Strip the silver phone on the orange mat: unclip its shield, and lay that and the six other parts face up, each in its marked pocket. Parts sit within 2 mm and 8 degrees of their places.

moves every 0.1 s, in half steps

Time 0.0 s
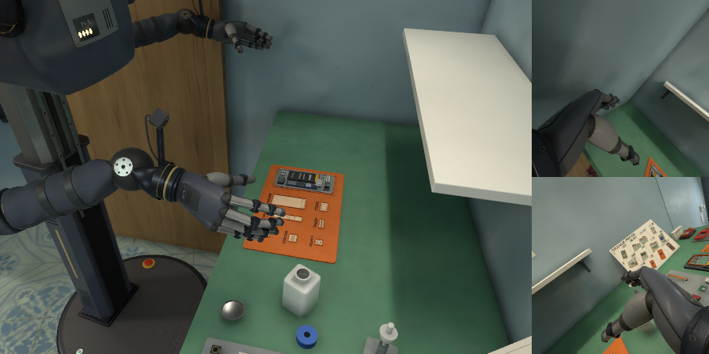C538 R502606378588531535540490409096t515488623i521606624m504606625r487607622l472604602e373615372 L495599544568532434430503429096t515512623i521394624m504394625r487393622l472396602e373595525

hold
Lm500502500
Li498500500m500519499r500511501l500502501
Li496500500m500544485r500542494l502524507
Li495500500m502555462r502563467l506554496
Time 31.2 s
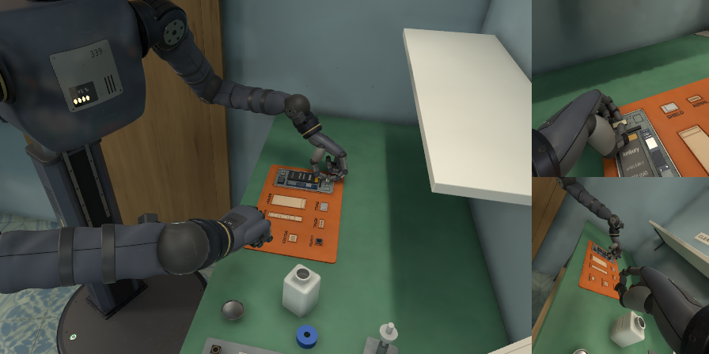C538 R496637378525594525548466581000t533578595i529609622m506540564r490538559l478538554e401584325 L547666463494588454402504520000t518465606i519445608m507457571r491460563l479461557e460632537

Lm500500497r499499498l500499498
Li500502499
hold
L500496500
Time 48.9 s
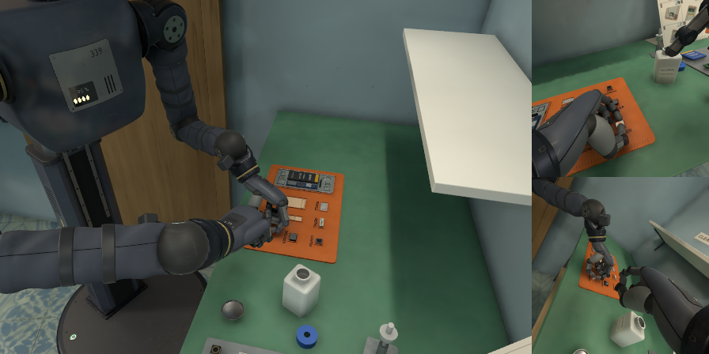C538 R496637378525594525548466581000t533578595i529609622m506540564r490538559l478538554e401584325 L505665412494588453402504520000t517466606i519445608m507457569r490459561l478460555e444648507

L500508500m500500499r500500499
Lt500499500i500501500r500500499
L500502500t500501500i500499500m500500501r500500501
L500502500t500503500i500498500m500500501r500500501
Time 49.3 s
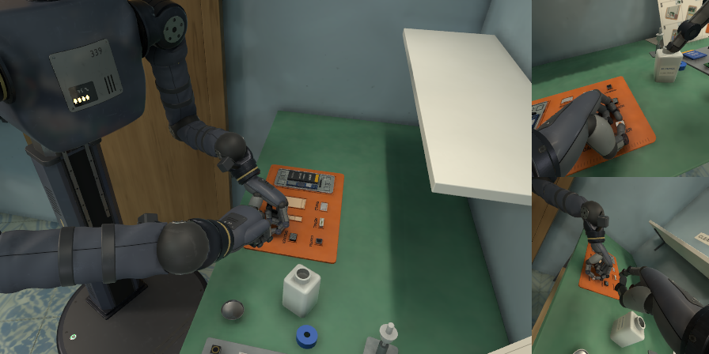C538 R496637378525594525548466581000t533578595i529609622m506540564r490538559l478538554e401584325 L505666413495588453402505520000t518466606i519445608m507457569r490459561l478460555e444648507

Lt500504501i500496500
Lt500505501i500496500
hold
hold
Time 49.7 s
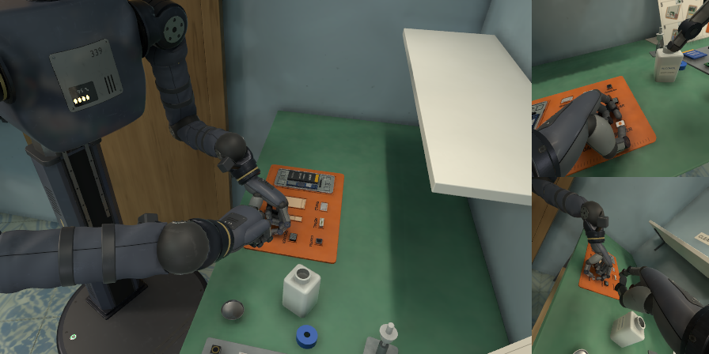C538 R496637379525594525548466581000t533578595i529609622m506540564r490538559l478538554e401584325 L505666413494588453402504520007t518471607i519441608m507457570r490459562l478460555e444648507

L500492500t500498500i499497500m500500502r500500502l500500502
L500480500m500500503
L500464500m500500504r500500502
L500454504r500500502l500500501
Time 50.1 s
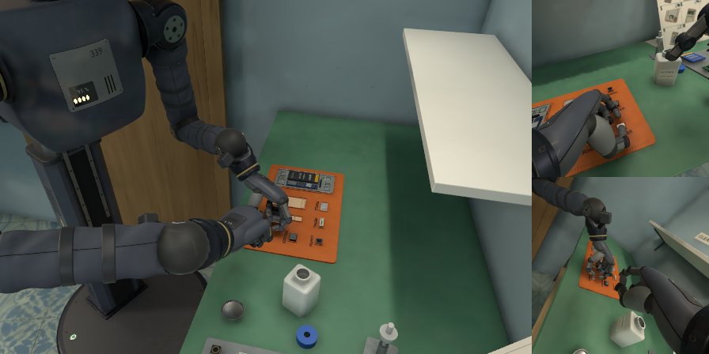C538 R496637379525594525548466581000t533578595i529609622m506540564r490538559l478538554e401584325 L505662413495588453402505520007t518469607i518438608m507457572r490459564l478460557e445648506

L512460530l500500501
L527472558502502501500r500500502
L535486580e525478572
L538496590l501501501e518468586
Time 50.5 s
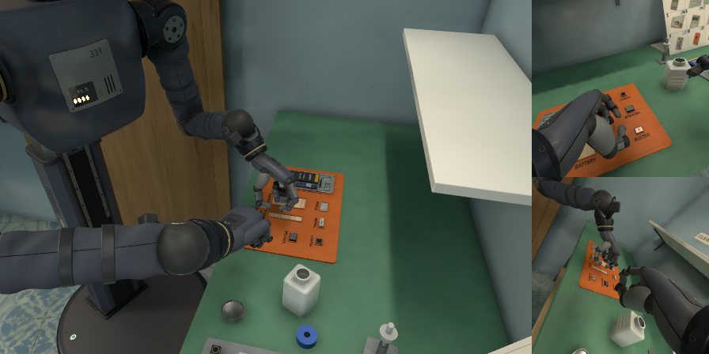C538 R496637378525594525548466581000t533578595i529609622m506540564r490538559l478538554e401584325 L510655424494588453402504520007t518469607i518437608m507457574r490459566l478460558e449646515

L539498593
L541498593
L541500591501500503500
L540502591
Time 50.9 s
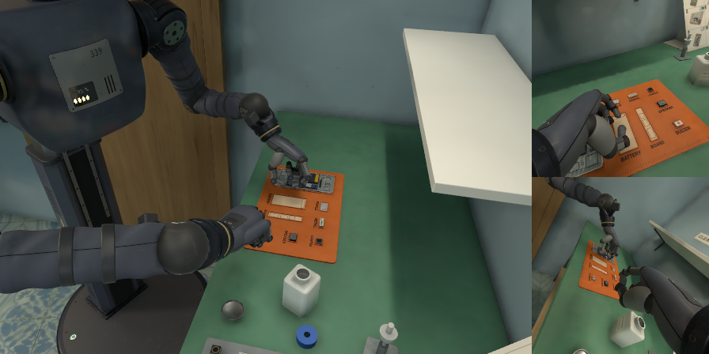C538 R496637378525594525548466581000t533578595i529609622m506540564r490538559l478538554e401584325 L519655444493588453402503521007t518469607i518437608m507457574r490459566l479461559e451637534

L538504588
L535508580
L529506567502502501500
L523506552
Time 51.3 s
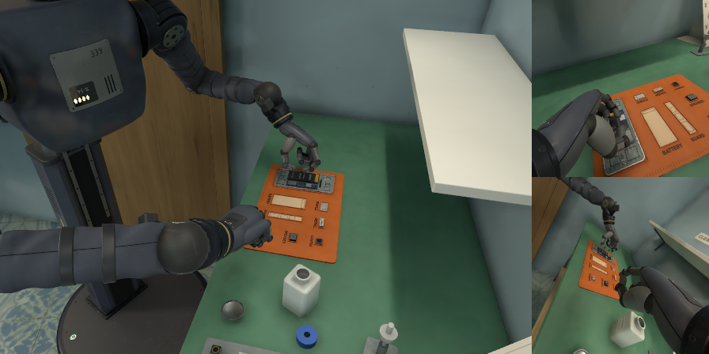C538 R496637379525594525548466581000t533578595i529609622m506540564r490538559l478538554e401584325 L527656462492588454402502521007t518469607i518437608m507457574r490459566l479461559e450627546

L516506536
L510504523
hold
hold
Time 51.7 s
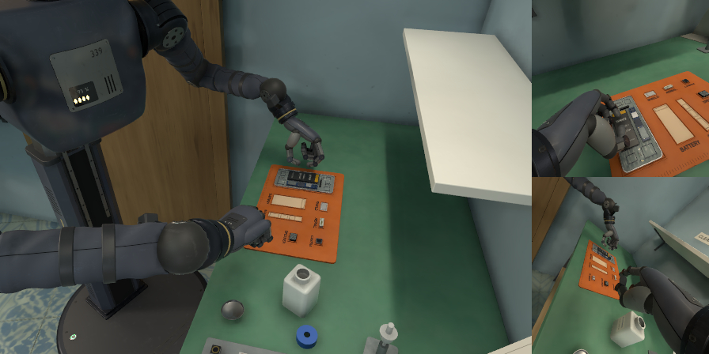C538 R496637379525594525548466581000t533578595i529609622m506540564r490538559l478538554e401584325 L529657468492588454402502522007t518469607i518437608m507457574r490459566l479461559e450624549

hold
L500500500
hold
Lt500503504i499496505
Lt500514514i497483515
Lt501529517i497467516
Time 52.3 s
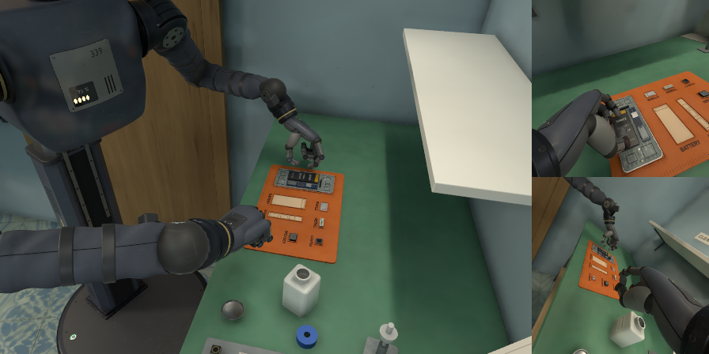C538 R496637379525594525548466581000t533578595i529609622m506540564r490538559l478538554e401584325 L529657468492589454402502521014t518473613i516431616m507457574r490459566l479461559e450624549

Lt498535512i499467509
Lt498528503i501476500
Lt497516498
hold
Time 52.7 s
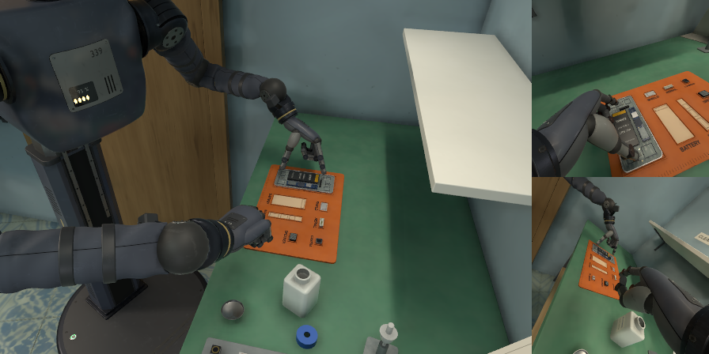C538 R496637379525594525548466581000t533578595i529609622m506540564r490538559l478538554e401584325 L529657468492589454402502521069t516510624i515395624m507457574r490459566l479461559e450624549

hold
Lt500501500
Lt500490502i500507502
L500502500i499511502
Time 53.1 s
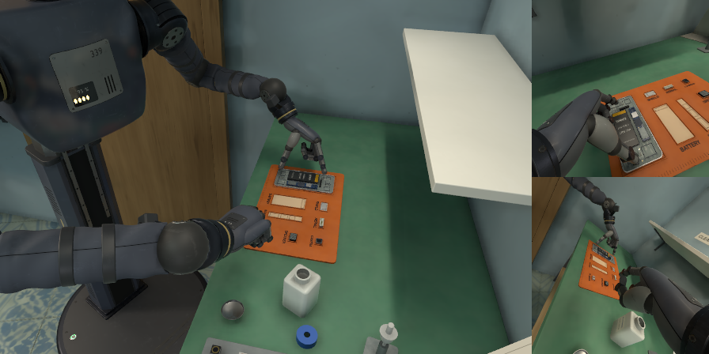C538 R496637379525594525548466581000t533578595i529609622m506540564r490538559l478538554e401584325 L529657468492589454402502521069t515510624i515396624m507457574r490459566l479461559e450624549

L502504501t500487501i500512501
L503506499499500502500t500496500i500504500
L504510500t500498499i500503499
L504512500t500499500i500501500
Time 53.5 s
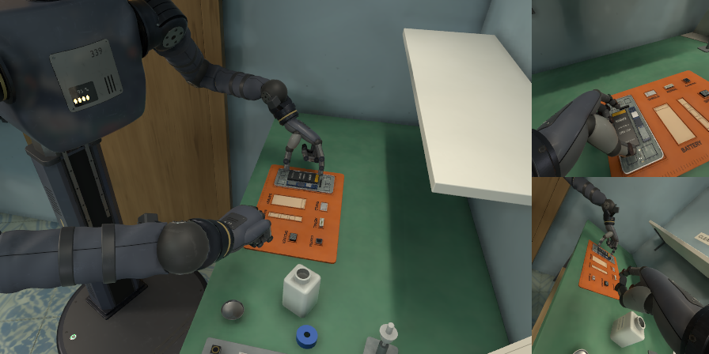C538 R496637379525594525548466581000t533578595i529609622m506540564r490538559l478538554e401584325 L530658468491588454402501521053t515499625i515407626m507457574r490459566l479461559e450624549

L504512500t500494501i500507501m500500499r500500498l500500499
L504510500t500498500i500502500m499500500r500501500l500500501
L503508499t500494500i500506500m500500499r500500499l500500499
L501506498t500492500i500508500m500500497r500500497l500500498
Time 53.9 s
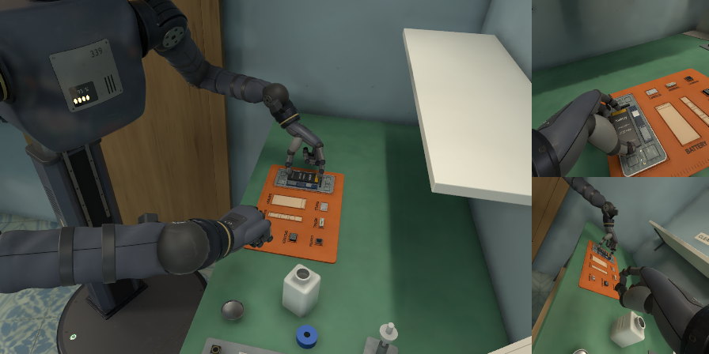C538 R496637379525594525548466581000t533578595i529609622m506540564r490538559l478538554e401584325 L531661467491588454402501521046t515495625i515412626m506457573r490460566l479461559e451625548

L500506500t500502500i500497500m500500501r500500501l500500501
hold
Lt499505499i500493499l500500502
Lt498500499i500499499
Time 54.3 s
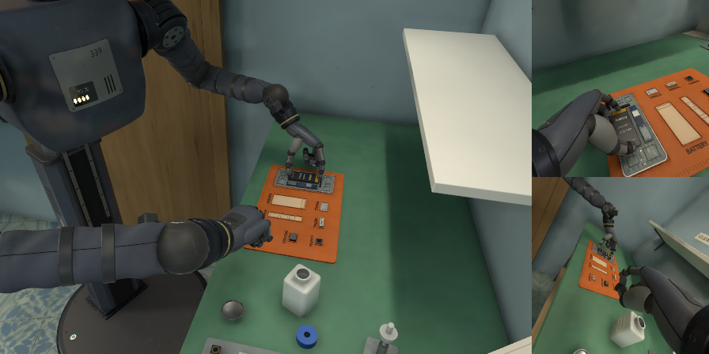C538 R496637379525594525548466581000t533578595i529609622m506540564r490538559l478538554e401584325 L531661467491588454402501521045t517495625i515413626m506457574r490460566l479461560e451625548

Lt499497500i500502500
Lt499495500i500504500
Li500505500m500500499r500500499l500500499
Lt499491500i500508500m500500497r500500497l500500497
Lt499487500i500512500l501500497
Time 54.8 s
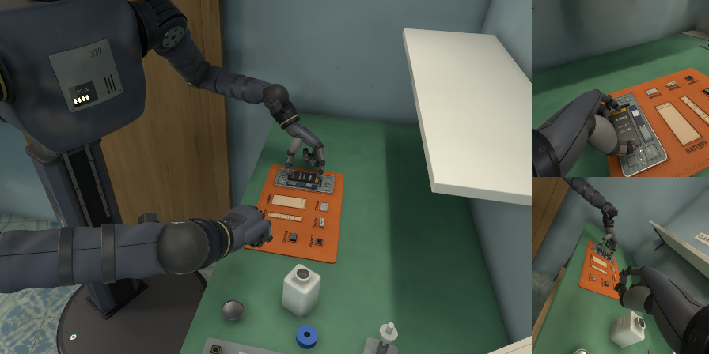C538 R496637379525594525548466581000t533578595i529609622m506540564r490538559l478538554e401584325 L531661467491588454402501521043t517493624i515415625m506457573r491460565l478461559e451625548

Lm500500497r500500497
Lm500500497r500500497l501499497
Lm500500497
Lm500500497r499500497l500500498
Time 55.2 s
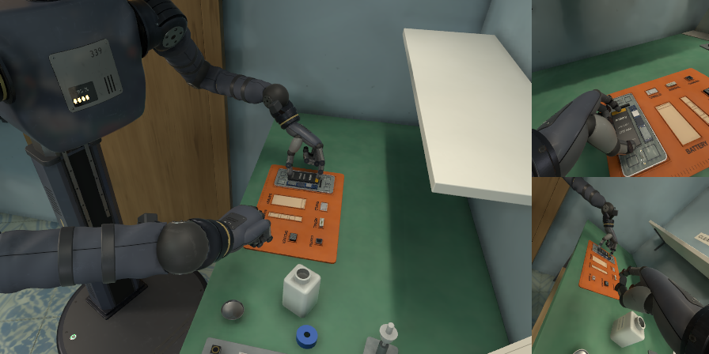C538 R496637379525594525548466581000t533578595i529609622m506540564r490538559l478538554e401584325 L531661467491588454402502522042t517493625i515415626m506457569r491460561l479460555e451625548

Li501511499m500500497r499500497l500500498
hold
Lm500500497r500499497l500499498
hold
L500494500
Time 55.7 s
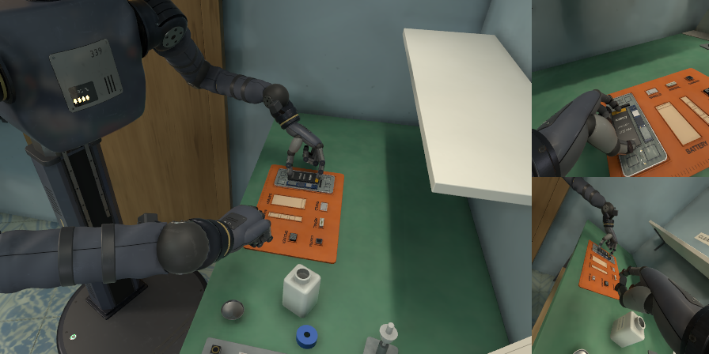C538 R496637379525594525548466581000t533578595i529609622m506540564r490538559l478538554e401584325 L531661467491588454402501521042t517493625i516415626m506457565r490459557l478459552e451625548

L499484497m500499498r500499499l500499499
L491478479
L480478458
L468484434m500499499r500498499
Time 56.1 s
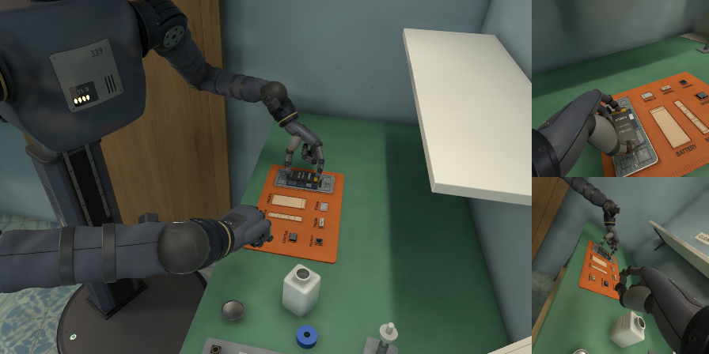C538 R496637379525594525548466581000t533578595i529609622m506540564r490538559l478538554e401584325 L529657463491588454402501522043t515493625i516415626m506456563r490459557l478458551e452626546

L461494418
L464504421
L469510436
L479510455
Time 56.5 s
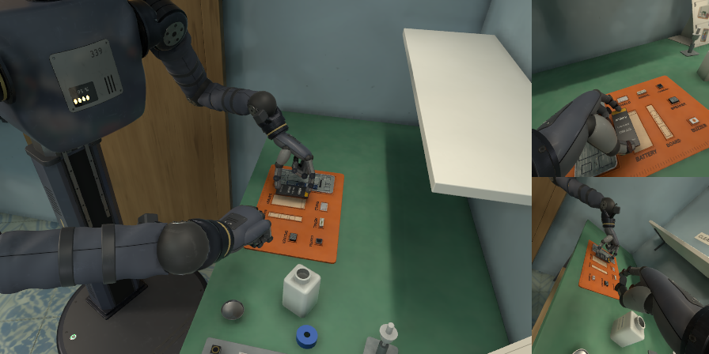C538 R496637378525594525548466581000t533578595i529609622m506540564r490538559l478538554e401584325 L521658446491588454402501521043t515493625i516415626m506455562r490457556l478458551e452635536

L485506473
L492504486
hold
hold
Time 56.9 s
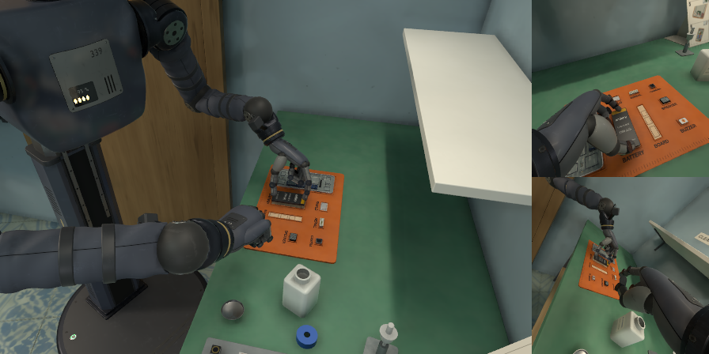C538 R496637379525594525548466581000t533578595i529609622m506540564r490538559l478538554e401584325 L519659443491588454402501522043t515493625i516415626m506455562r490457556l478458551e452637532

hold
hold
L499506502498498499500
L499512502498496499500
L498512499
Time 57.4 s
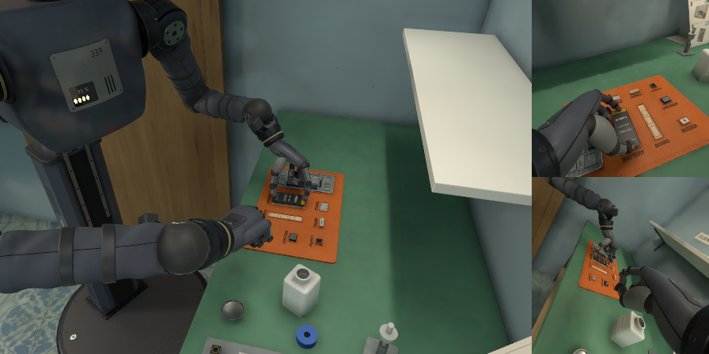C538 R496637379525594525548466581000t533578595i529609622m506540564r490538559l478538554e401584325 L519660443492588453402502520043t515493625i516415626m506455562r490457556l478458551e450638532

L498510499
L500510500501500503500
L502514501
L500518500502500505500
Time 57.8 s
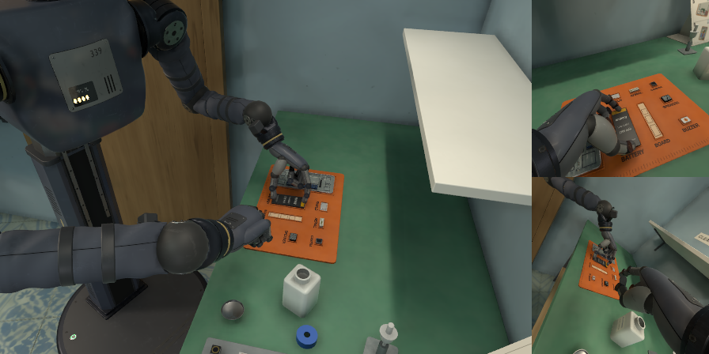C538 R496637379525594525548466581000t533578595i529609622m506540564r490538559l478538554e401584325 L519661443492588453402501520043t516493625i516415626m506455562r490457556l478458551e450638532

L500522500
L500522500
L500520500m500500501
L498510499502500501500t498491500i499507500m500501503r500501502l501501501
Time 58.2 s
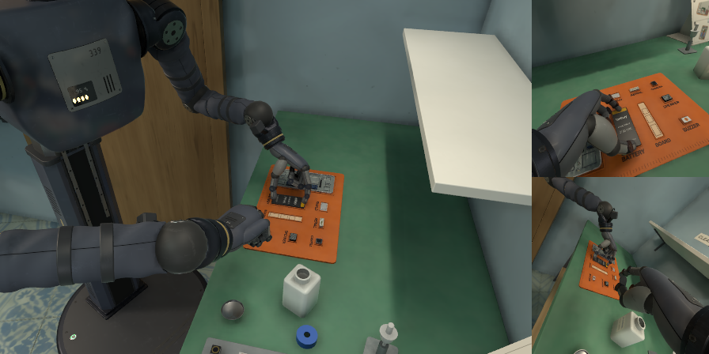C538 R496637379525594525548466581000t533578595i529609622m506540564r490538559l478538554e401584325 L519662443490588453402500520043t517493625i517415625m506455562r490457556l478458551e451638532

L498500499501500498500t498498500i499499500m500502507r500501504l501503503
L498498499500498496500t498504500i499495500m500499508r500503507l501502507
Li499494500m500501508r500502507
L498500499500500500500t498505500m500500506l500500504
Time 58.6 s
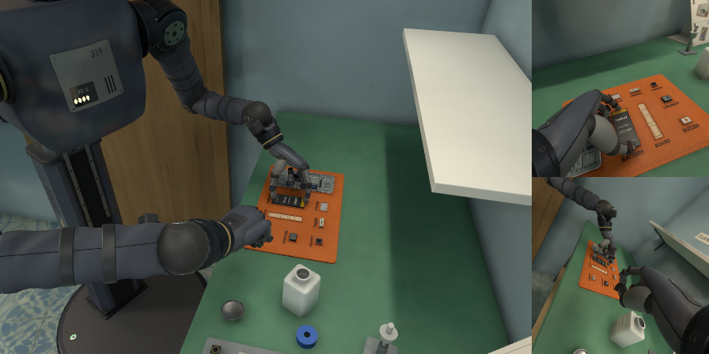C538 R496637379525594525548466581000t533578595i529609622m506540564r490538559l478538554e401584325 L519661443493588453402502519046t516494625i515411626m506456571r490460563l479461557e449638532

L500502500m500501503l500500502
Lt498504499r500500502
L499500502t499500499i500502500
L499490502t499497500i500504500
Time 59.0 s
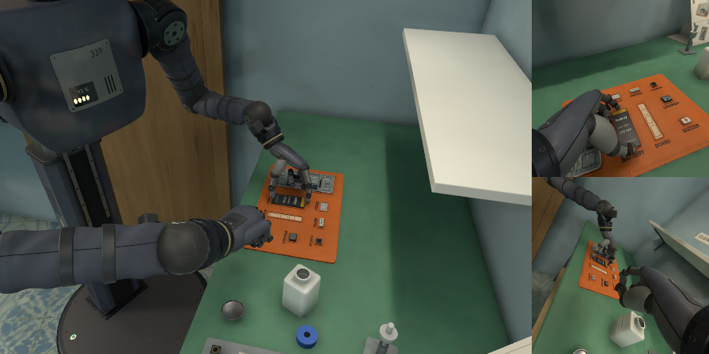C538 R496637378525594525548466581000t533578595i529609622m506540564r490538559l478538554e401584325 L519661443492588453402501520050t516497624i515409626m506457574r490460565l479461559e450638532

L502482507t499491500i500509500m500500497r500500498l500500498
L513482527t500487500i501513500r500500497l501500497
L524488548t500501500i500498500m500500501r500500501l500500501
L530496559501502498500i500493500l500500502
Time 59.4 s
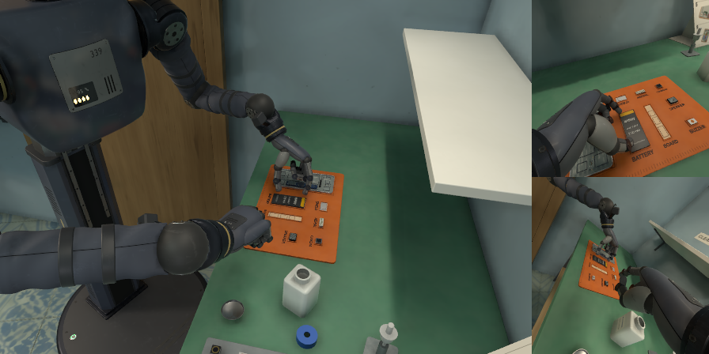C538 R496637378525594525548466581000t533578595i529609622m506540564r490538559l478538554e401584325 L522658448492588453402502520035t515488624i515420626m506457572r490460564l479461558e451635537

L530502561r500500502
L521502545500502500500
L513502527
L506502511
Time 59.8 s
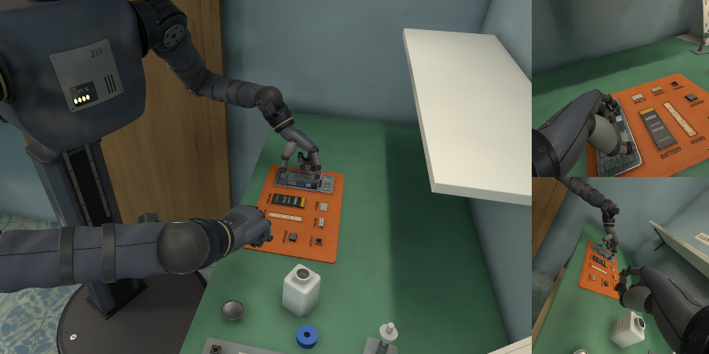C538 R496637379525594525548466581000t533578595i529609622m506540564r490538559l478538554e401584325 L527658458492588453402502521046t515495624i515412626m506457574r490460566l479461559e451629544

hold
L500500500
hold
hold
L506508500
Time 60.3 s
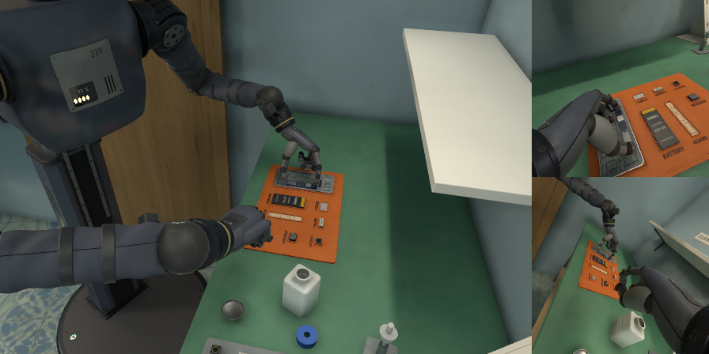C538 R496637379525594525548466581000t533578595i529609622m506540564r490538559l478538554e401584325 L527659459492588454402502521046t515495624i515412626m506457574r490460566l479461559e451629544

L511516500502500501500
L509516499
L504510500
L500506500
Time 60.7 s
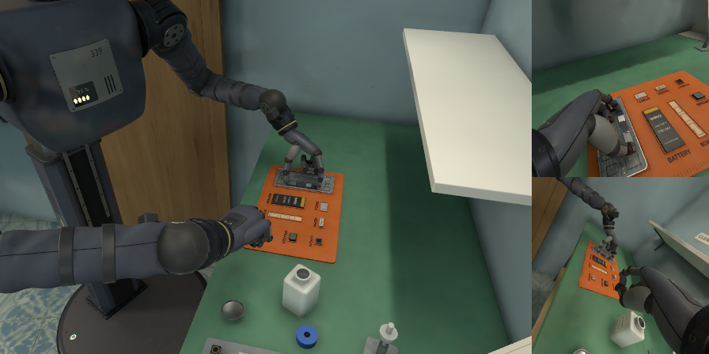C538 R496637379525594525548466581000t533578595i529609622m506540564r490538559l478538554e401584325 L529661459491588454402501521047t516496624i515412626m506457574r490460566l479461559e453629543

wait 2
Lt499495500i500503500
Li500504500
Lt499495500
Lt499495500i500505500
Lt499495500
hold
Lt499497500
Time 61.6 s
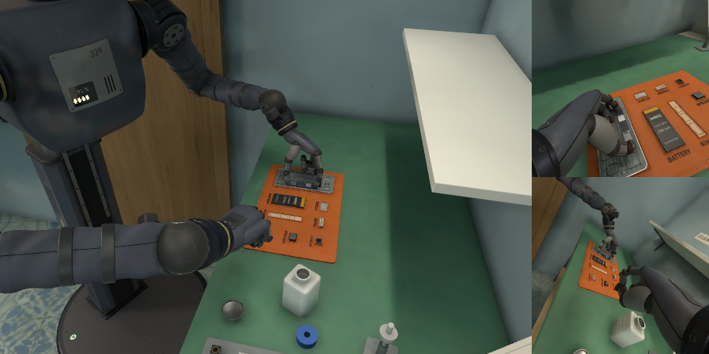C538 R496637379525594525548466581000t533578595i529609622m506540564r490538559l478538554e401584325 L529661459491588454402501521042t517493624i516416626m506457574r490460566l479461559e453629543

Lt499492500i500507500m500500498r500500498l500500499
Lt499488500i500511500m500500497r500500497l501500497
Lt499487499i500512499m500500497
Lm500500497r500500497l501499497
Lm500500497r500500497
Lt499487500m500500497l500500498
Lm500500497r500500497l500500498
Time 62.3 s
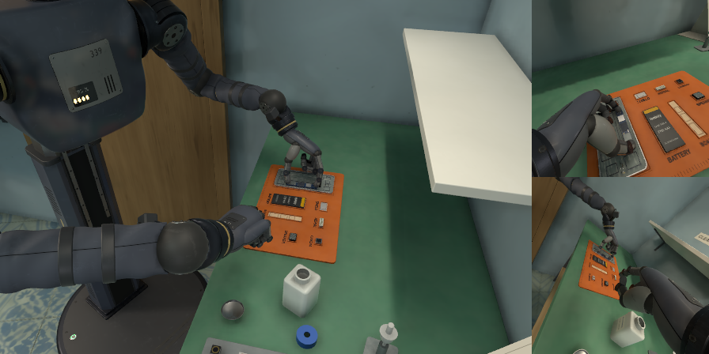C538 R496637379525594525548466581000t533578595i529609622m506540564r490538559l478538554e401584325 L529661459491588454402502521041t517493624i515416625m506456569r491460561l479460555e452629543

hold
Lm500500497r499500497l500499498
hold
L498502499m500500497r500499498l500499498
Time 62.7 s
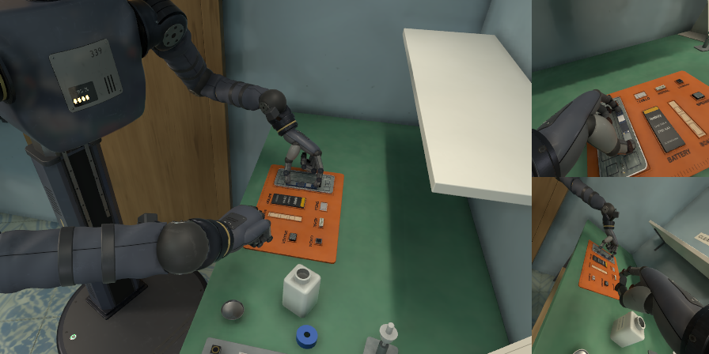C538 R496637379525594525548466581000t533578595i529609622m506540564r490538559l478538554e401584325 L529661459491588454402501521041t517492625i515416625m506456565r490460558l478459553e453629543

L498496499
L499486497
L493478484m500499499r499499499l500499499
L485476466
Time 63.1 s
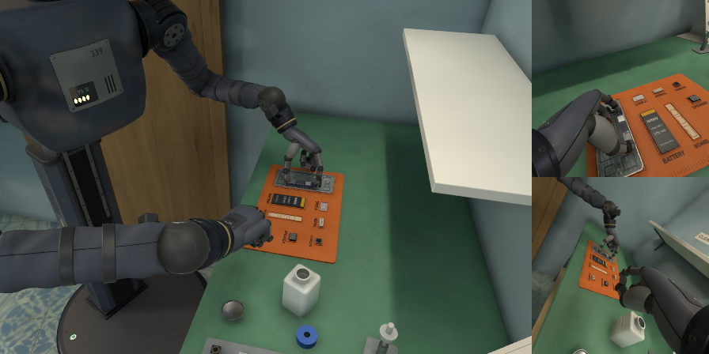C538 R496637379525594525548466581000t533578595i529609622m506540564r490538559l478538554e401584325 L528658456491589454402501521041t516492625i515416625m506456563r490459556l478458551e453629543

L475484443
L470494424r500498500
L466500416
L466504418
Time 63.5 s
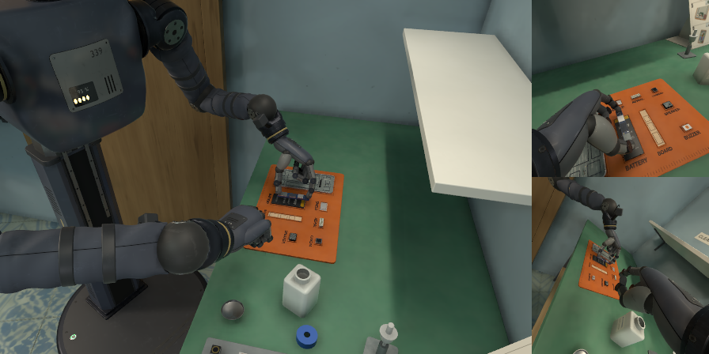C538 R496637378525594525548466581000t533578595i529609622m506540564r490538559l478538554e401584325 L521657440491589455402501521042t515492625i515416625m506455563r490457556l478458551e455637532

L469508430
L476510446
L484508464
L491506479
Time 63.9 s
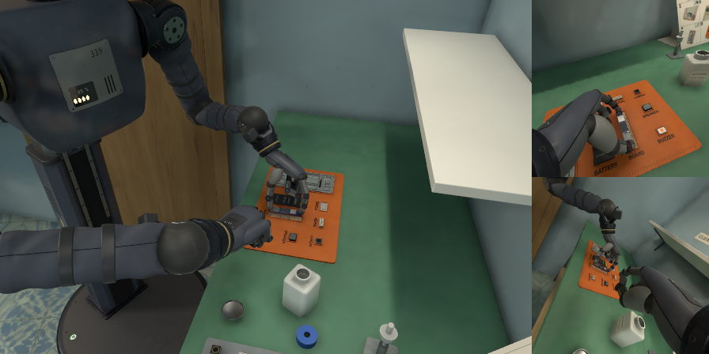C538 R496637378525594525548466581000t533578595i529609622m506540564r490538559l478538554e401584325 L516659429491589454402501521042t516492625i515416625m506455563r490457556l478458551e454643521

L495502491
hold
L500500500
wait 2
L500506500498498499500
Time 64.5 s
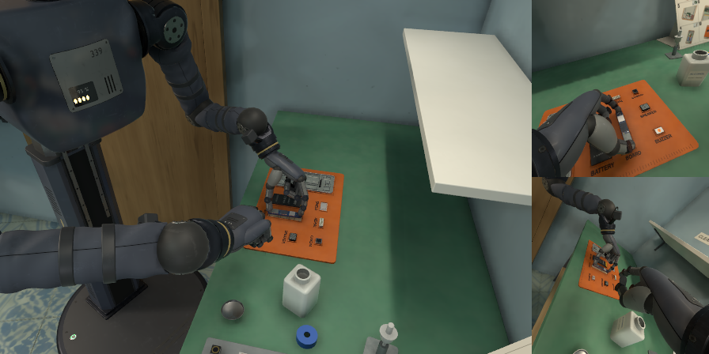C538 R496637378525594525548466581000t533578595i529609622m506540564r490538559l478538554e401584325 L516659428491589454402501521042t515492625i515416625m506455563r490457556l478458551e454643520

L499512502
L499510502
L502506501
L500506500t500491500i501508500m500500502r500501501l500501501
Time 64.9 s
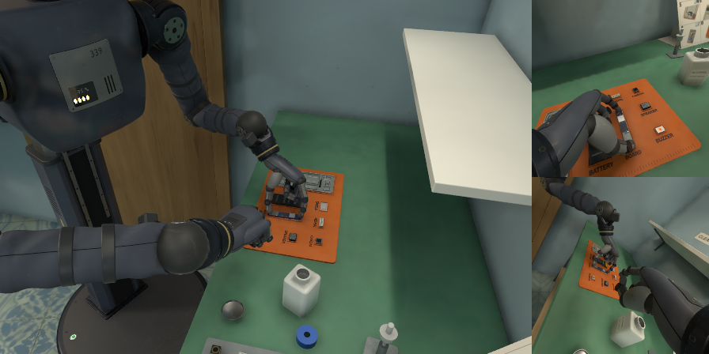C538 R496637379525594525548466581000t533578595i529609622m506540564r490538559l478538554e401584325 L516661429492588454402502520042t516492625i515416625m506455563r490457556l478458551e453643521

L500504500t499498500i500501500m500501507r500502505l501502505
Lt499502500i500496500m500501507r500501506l501503506
Lt499503500i500495500m500500506r500501504l501502506
Lt499504500m500500506r500500502
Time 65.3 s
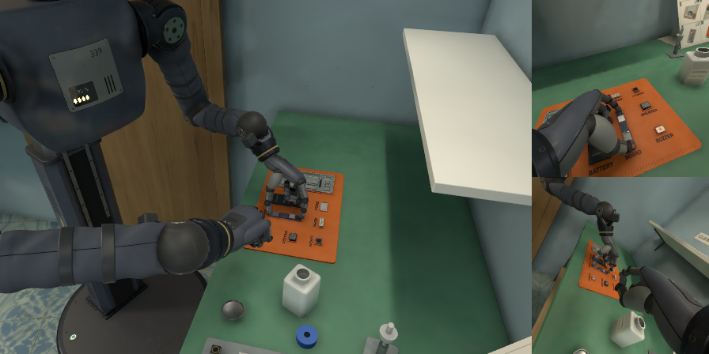C538 R496637379525594525548466581000t533578595i529609622m506540564r490538559l478538554e401584325 L516661429492588454402502520043t516493625i515413626m506456570r490459562l479461557e452643521

Lm500500504r500500502
Lt498504499r500500502l500500502
L498494499r500500502
L497482501r500500502
